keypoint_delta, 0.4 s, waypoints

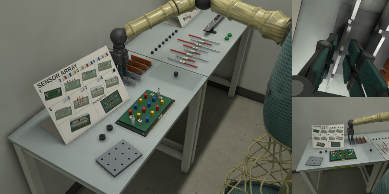R -128 1012 1418, 0 100 -1, 53 1 85, 21. Camera 1058, 1 64 77, 100 -1 0

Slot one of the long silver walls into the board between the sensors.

R501500500509499517486499481
